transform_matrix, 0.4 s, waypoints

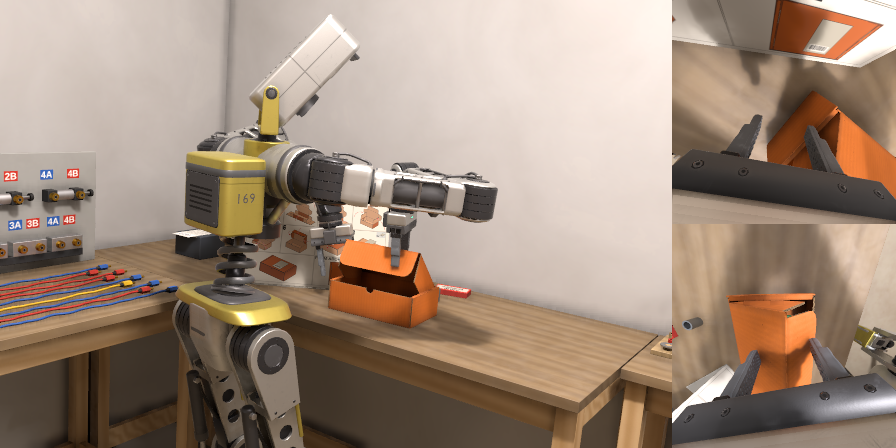R 369 -130 157, 5 2 -100, -88 -48 -5, 68. L 348 80 81, 9 -17 -98, 65 -74 19, 60. Base. Camera -927 -1347 538, 65 74 -17, 75 -65 7
right matrix: 0.477 -0.878 0.047 0.369 -0.879 -0.477 0.017 -0.130 0.008 -0.049 -0.999 0.157; gripper: 0.068
left matrix: 0.758 0.646 0.093 0.348 0.651 -0.739 -0.172 0.080 -0.042 0.191 -0.981 0.081; gripper: 0.060
base: 0.000 0.000 0.000

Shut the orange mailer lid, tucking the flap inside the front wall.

right matrix: 0.469 -0.837 0.281 0.375 -0.882 -0.462 0.093 -0.127 0.052 -0.291 -0.955 0.121
left matrix: 0.757 0.646 0.096 0.347 0.652 -0.739 -0.169 0.079 -0.038 0.191 -0.981 0.077
